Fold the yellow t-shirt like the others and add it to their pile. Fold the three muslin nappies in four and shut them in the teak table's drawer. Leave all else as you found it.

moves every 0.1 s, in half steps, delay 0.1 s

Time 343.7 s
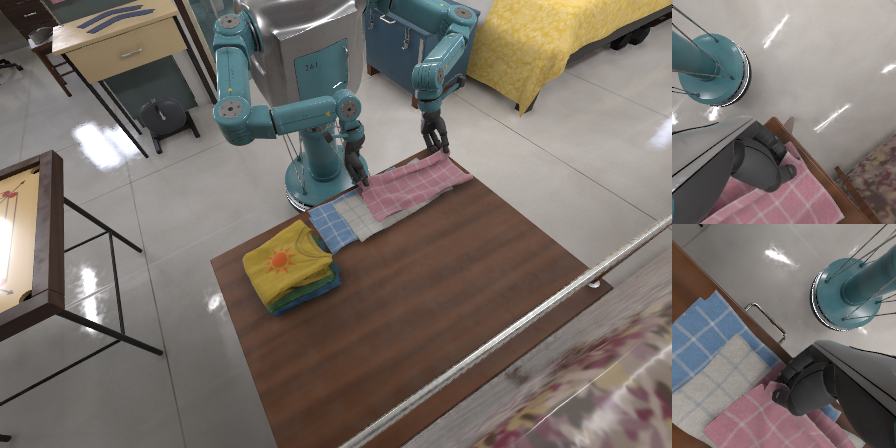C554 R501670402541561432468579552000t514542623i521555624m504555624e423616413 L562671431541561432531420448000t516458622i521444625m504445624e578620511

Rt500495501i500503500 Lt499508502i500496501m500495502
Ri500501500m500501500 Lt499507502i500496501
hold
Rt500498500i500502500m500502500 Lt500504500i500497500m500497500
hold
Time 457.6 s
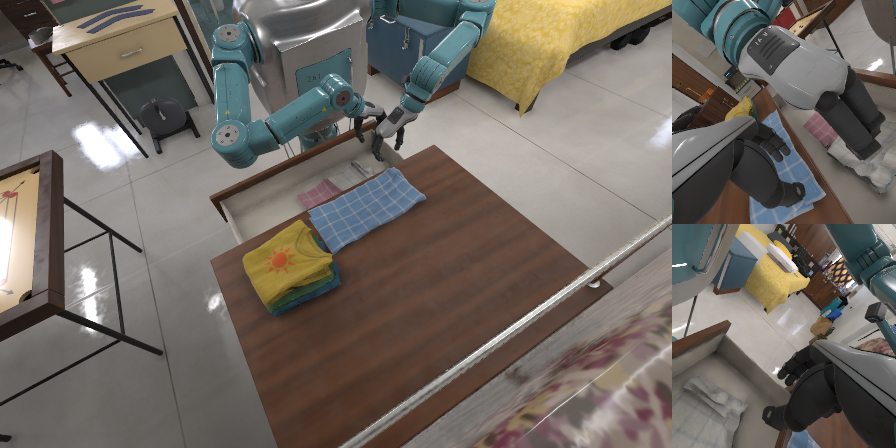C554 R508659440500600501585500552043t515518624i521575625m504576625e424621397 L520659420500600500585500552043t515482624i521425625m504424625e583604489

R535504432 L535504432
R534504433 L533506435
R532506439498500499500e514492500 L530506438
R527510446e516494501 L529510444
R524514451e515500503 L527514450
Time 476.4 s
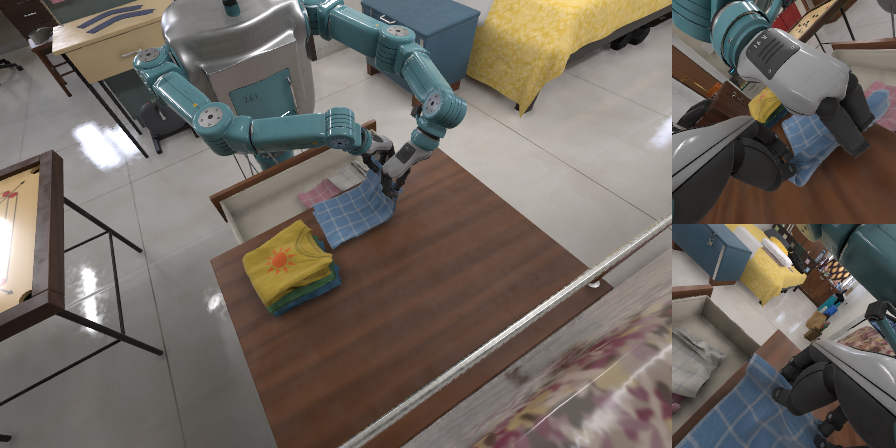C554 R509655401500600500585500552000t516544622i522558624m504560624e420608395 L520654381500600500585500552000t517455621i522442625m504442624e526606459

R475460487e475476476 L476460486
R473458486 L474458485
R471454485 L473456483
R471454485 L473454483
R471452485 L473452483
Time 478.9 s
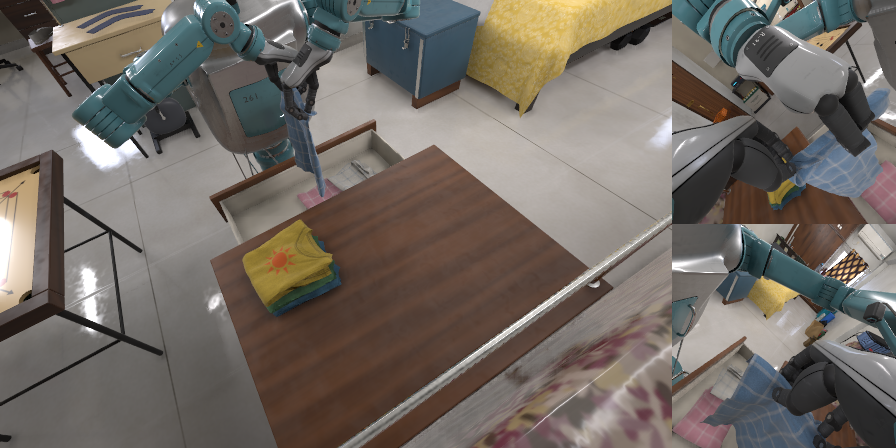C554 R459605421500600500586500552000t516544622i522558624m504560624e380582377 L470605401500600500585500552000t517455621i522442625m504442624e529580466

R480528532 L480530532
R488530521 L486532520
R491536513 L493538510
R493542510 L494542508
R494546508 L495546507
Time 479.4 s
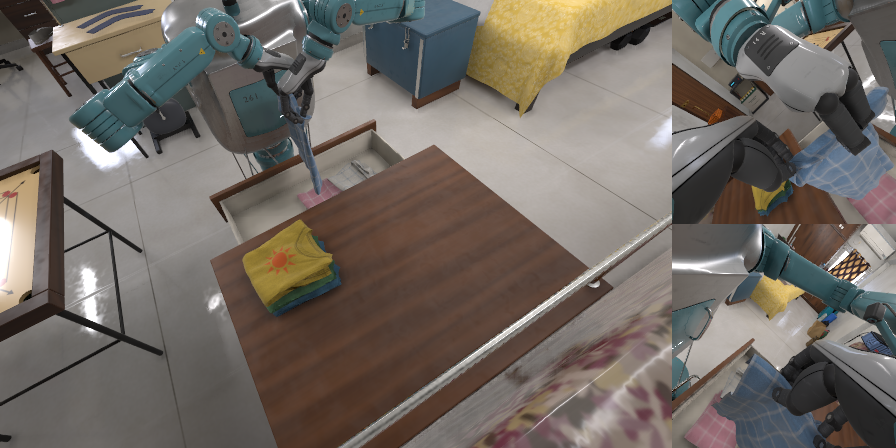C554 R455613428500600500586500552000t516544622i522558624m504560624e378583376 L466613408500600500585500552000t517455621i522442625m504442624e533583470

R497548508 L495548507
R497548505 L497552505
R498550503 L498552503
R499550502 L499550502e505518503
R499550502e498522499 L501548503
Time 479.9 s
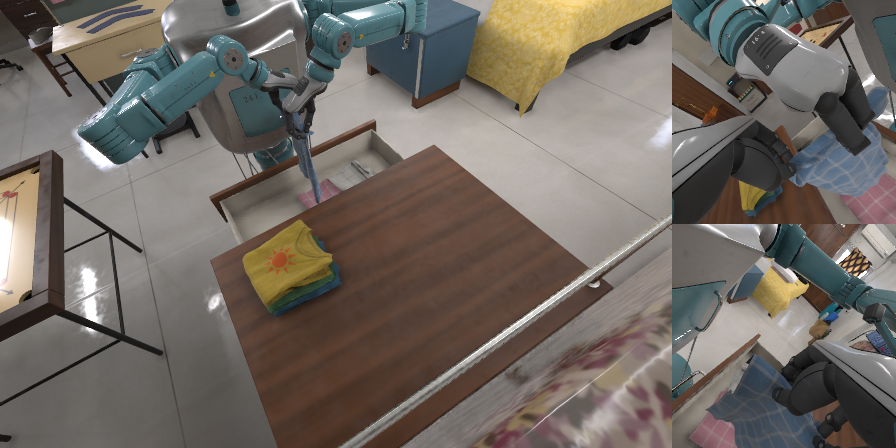C554 R454626429500600500585500552000t516544622i522558624m504560624e377590375 L465626409500600500585500552000t517455621i522442625m504442624e535589471

R499546502e496518499 L502546501
R499540502 L500542500
R499526502 L500526500
hold
L500500500
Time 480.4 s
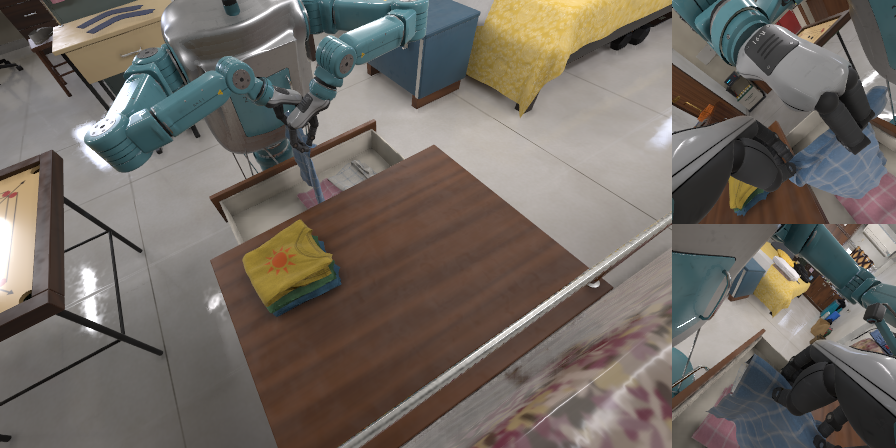C554 R454636430500600500585500552000t516544622i522558624m504560624e376596374 L465636410500600500585500552000t517455621i522442625m504442624e536594472

hold
hold
hold
hold
hold
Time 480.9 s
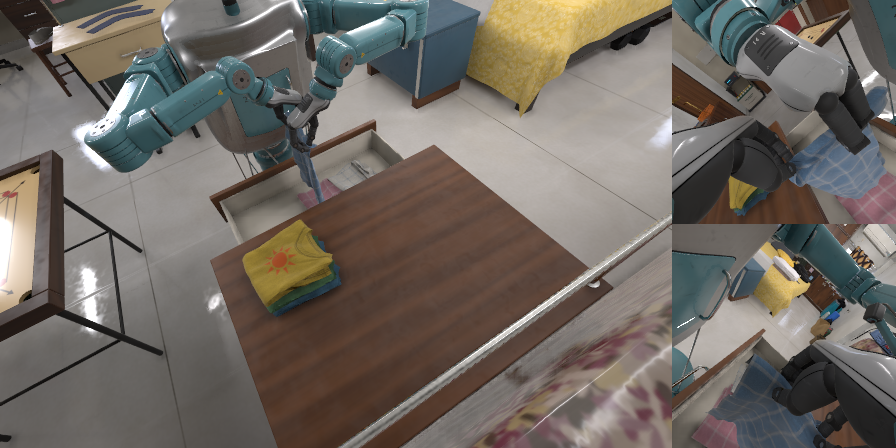C554 R454636430500600500585500552000t516544622i522558624m504560624e376596374 L465636410500600500586500552000t517455621i522442625m504442624e536594472

hold
hold
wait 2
R498510499502500501500 L498510499
R497520501 L497520498
R494526498503500502500 L495526497
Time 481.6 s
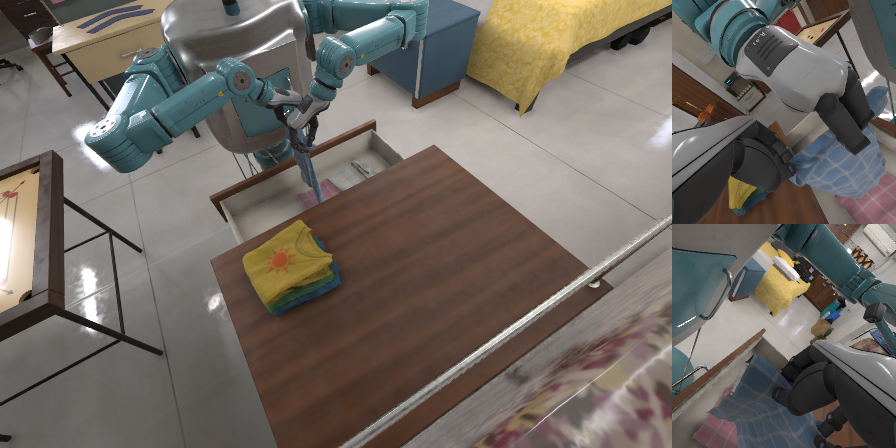C554 R454637430499600501585500552000t516544622i522558624m504560624e376596374 L465637410500600500586500552000t517455621i522442625m504442624e536594472

R492524497503500502500 L493526495
R489524495503500502500 L490524493
R486522493503500502500 L487524491
R482520488503500502500 L482522488
R475518483 L475518483
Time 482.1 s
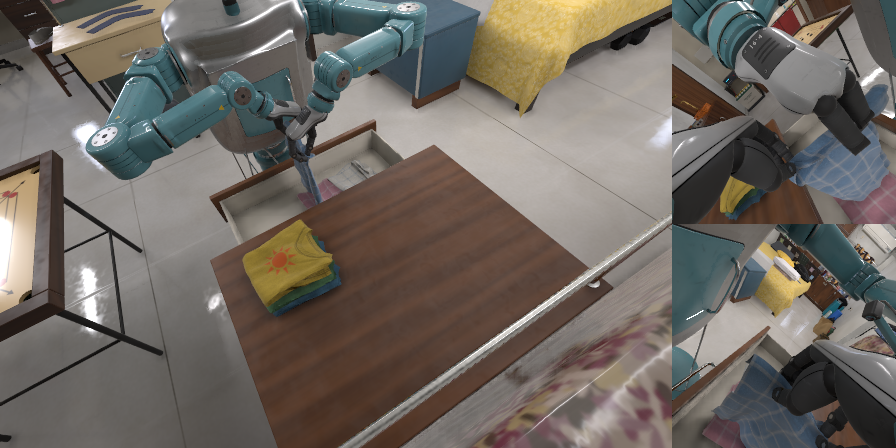C554 R451643428497600504586500552000t516544622i522558624m504560624e372601374 L462643408500600500586500552000t517455621i522442625m504442624e534597470

R471516482502498501500 L470514480
R468514480503498502500 L469514478
R466512479503500502500 L469514478
R464510478 L467512477
R464510478502500501500 L463510477
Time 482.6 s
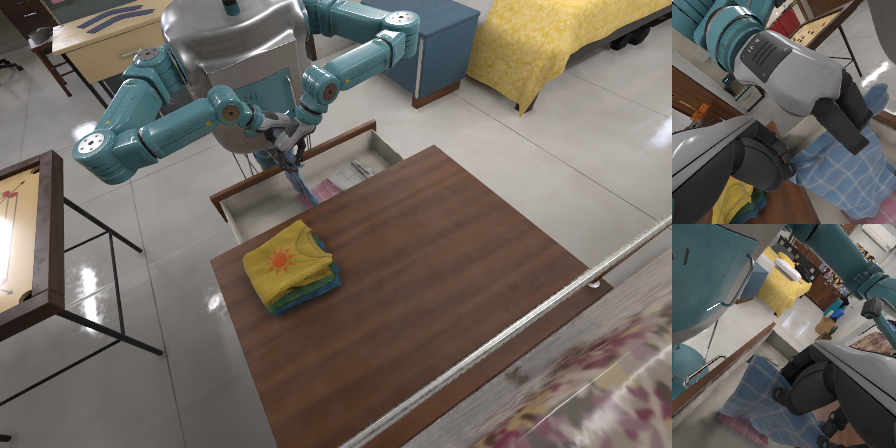C554 R443647423496600506585500552000t516544622i522558624m504560624e362604375 L454647403500600500586500552000t517455621i522442625m504442624e529600463

R463510477 L461508476e469496467
R461510476502500501500 L462510474
R459512474503500502500 L462512474
R459514474e449498514 L459516474
R459516474 L459516474
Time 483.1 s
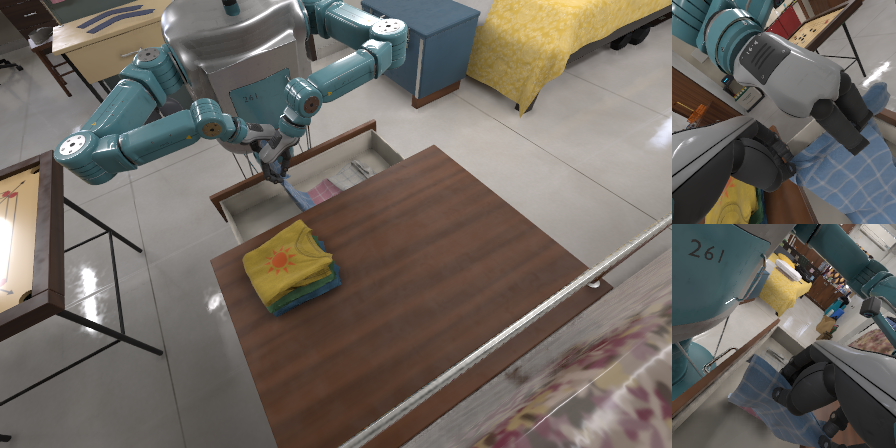C554 R432650417495600508585500552000t516544622i522558624m504560624e348606377 L444650397500600500586500552000t517455621i522442625m504442624e521600455

R459518474 L459516474
R461520476 L462520474
R463522477 L464522475
R464522478 L465524476
R466524479 L467524477
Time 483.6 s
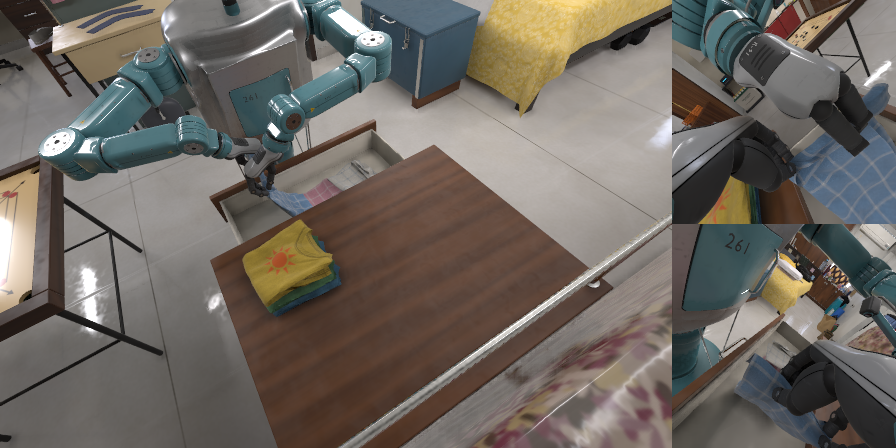C554 R422655411495600509585500552000t516544622i522558624m504560624e335606382 L433655390500600500586500552000t517455621i522442625m504442624e511603448

R466526479 L467526477
R468528480 L468528480e464508482
R468530480 L468530480e465510483
R469530481 L470530480e465526488
R471532482 L472532481e462540491
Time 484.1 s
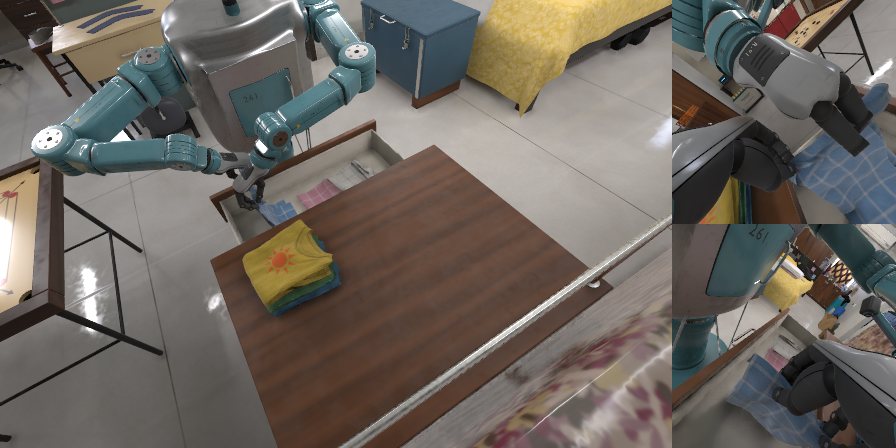C554 R413663405495600509585500552000t516544622i522558624m504560624e326607388 L425663385500600500586500552000t517455621i522442625m504442624e501607443

R473530483 L474530482e464532492
R474532485497500501500 L474532485e464524492
R475532483 L477532484
R476532486 L479532485
R477532487 L479532485
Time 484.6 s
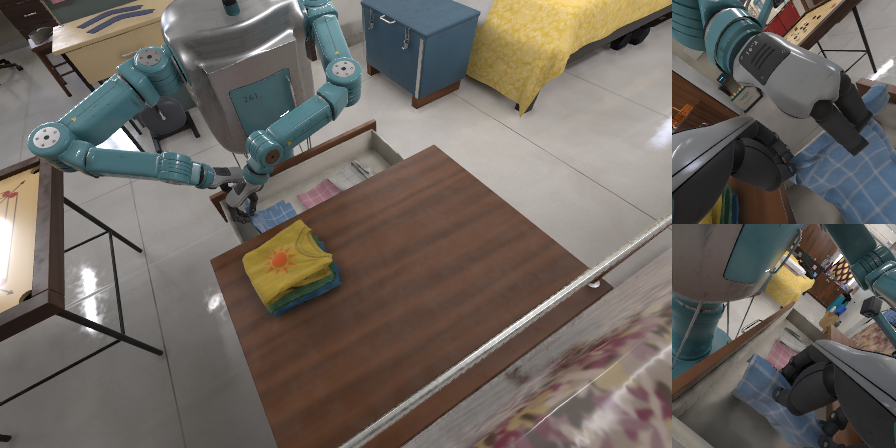C554 R406671401495600508585500552000t516544622i522558624m504560624e321607392 L418671381500600500586500552000t517455621i522442625m504442624e491614441

R482530488 L480530486
R484528489 L482528488
R484528491 L485528490
R484526491 L485528490
R486526493 L487526491
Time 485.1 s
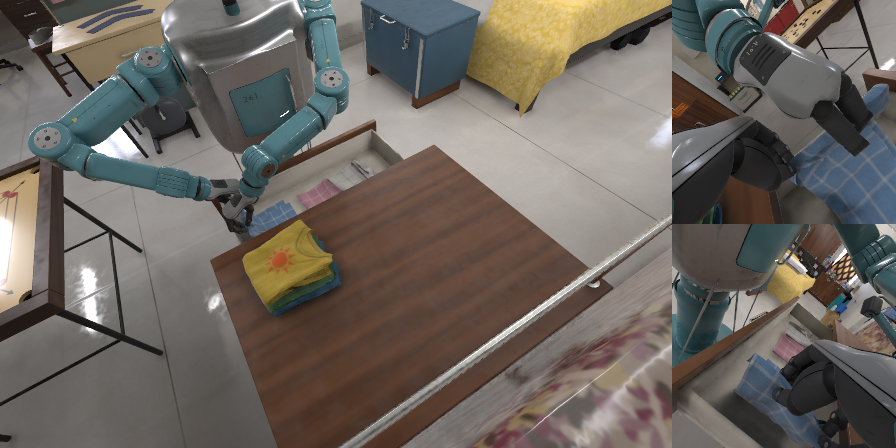C554 R401679398495600507585500552000t516544622i522558624m504560624e319608394 L413679378500600500586500552000t517455621i522442625m504442624e483619440

R487524494 L488524492
R490520493498500499500 L490522493
R495512497
L498504499
R500500500
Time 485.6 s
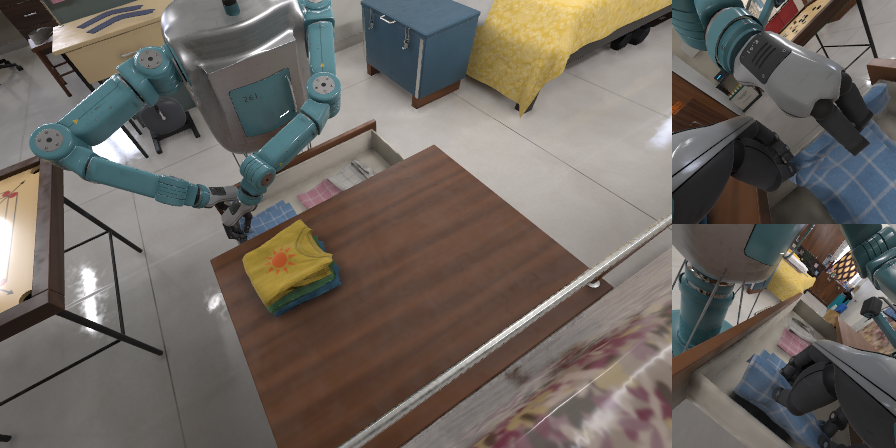C554 R399684397495600507585500552000t516544622i522558624m504560624e318609394 L410684376500600500585500552000t517455621i522442625m504442624e477622441

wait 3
R503500502502500497500 L503502502502500497500
R507502505503500495500 L507502505503500495500
R510504507503500492500 L510504507503500492500
R512506508503500492500 L513506506503500492500e503506502
R512508508504500491500 L514506507506500492500
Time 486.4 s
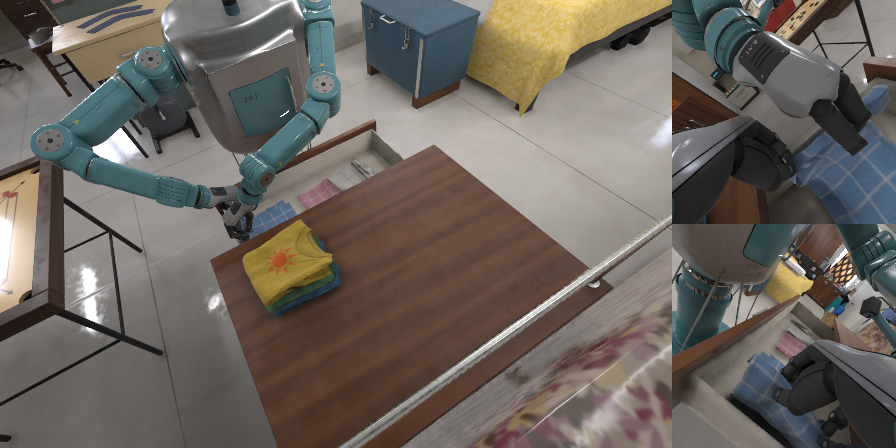C554 R400684397499600509585497552000t516544622i522558624m504560624e318610394 L412684377503600502585496552000t517455621i522442625m504442624e477622440

R513508509504500491500 L515508510506500492500
R515510510504500491500 L516510511506500492500
R516512511505500489500 L518512512507500490500
R518516512505500489500 L518516512507500490500
R520520514504500488500e509510494 L518520512507500490500
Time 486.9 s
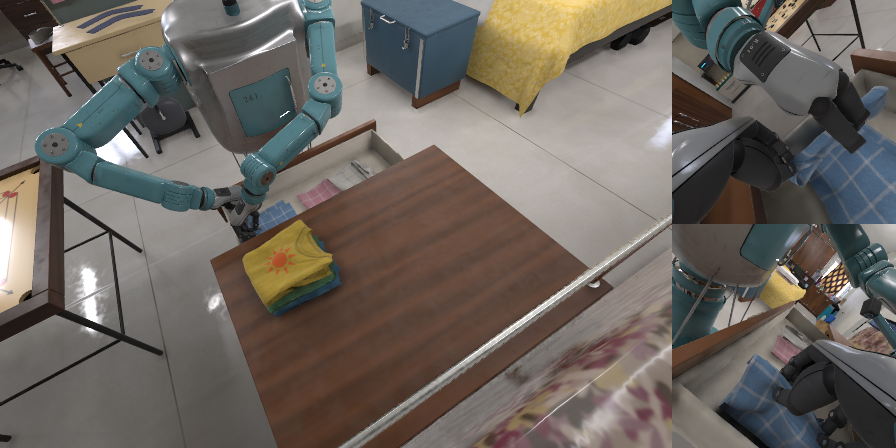C554 R404687400507599512585487552000t516544622i522558624m504560624e319612394 L416687380511599507585487551000t517455621i522442625m504442624e478622441

R521524515504500488500 L521524515507500490500e500518507
R521526515505500489500 L523526513505500489500
R522528518505502489500 L523528516505500489500
R525530517505502489500 L525530517508500488500
R528530519502500489500 L529530518507500490500
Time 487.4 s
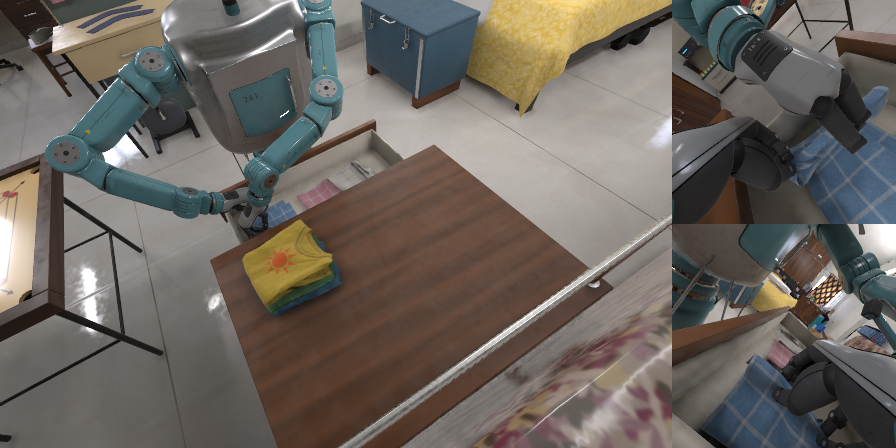C554 R410693404518597516583476550000t516544622i522558624m504560624e323617393 L422693384520597512583477550000t517455621i522442625m504442624e478625442

R530528520501500491500 L531528519505500493500e518526512
R535526524 L535528524
R538528526499500497500 L540530527
R536528525497502498500 L537528523
R529526522496502499500 L530526520
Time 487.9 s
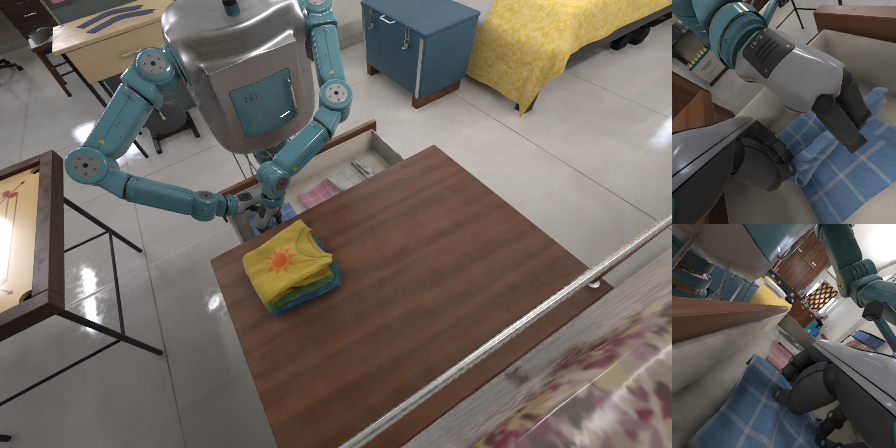C554 R419700409524596517581470550000t516544622i522558624m504560624e329625391 L431701390525596515582471549000t517455621i522442625m504442624e485631445

R520520516494500505500 L520520514495500507500
R515516510491500513500e538486473 L514516507491500513500
R510512507488500518500e544474467 L511514505488500518500
R507510505486500520500 L509512504488500521500
R505510503488500521500 L507510505488500521500
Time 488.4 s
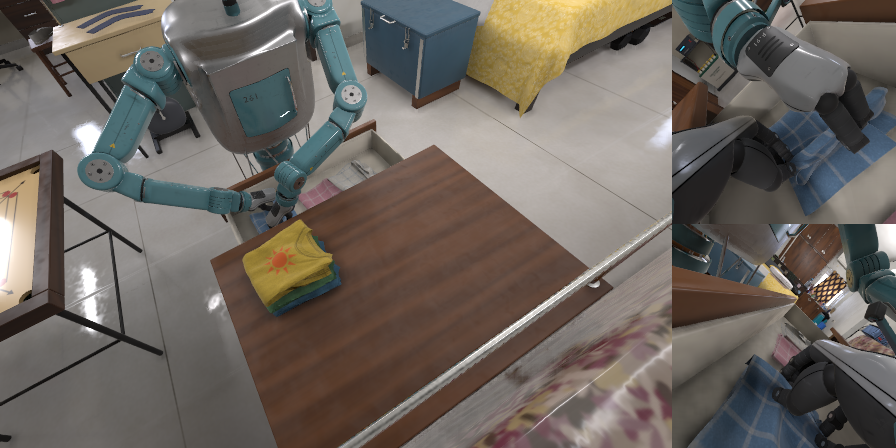C554 R425706413517598510584480551000t516544622i522558624m504560624e338625386 L436706393517598510584480551000t517455621i522442625m504442624e494636451

R505508503489500519500 L505510503488500518500
R504506505491500516500 L503510502490500515500
R502504501491500513500 L502506501493500514500
hold
R500502500
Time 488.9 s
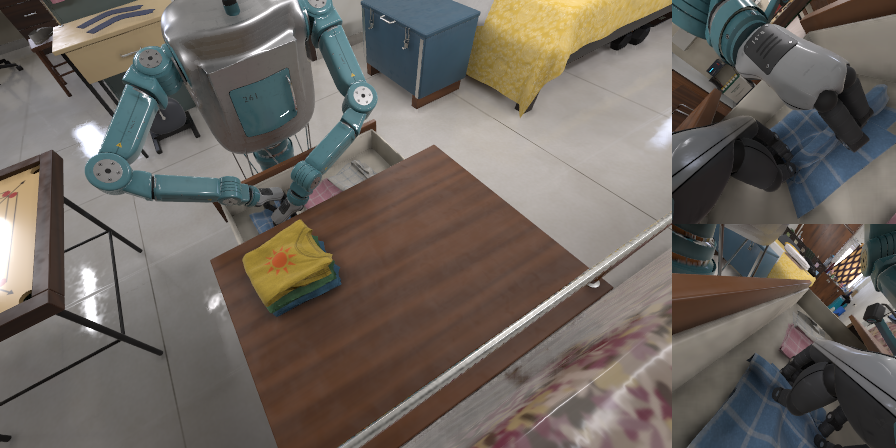C554 R425708413501600501585499552000t516544622i522558624m504560624e346624383 L437708393501600501586499552000t517455621i522442625m504442624e501641457

L500500500
hold
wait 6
R500502500 L500502500
R500504500501500498500 L500504500
R500506500502500497500 L500506500
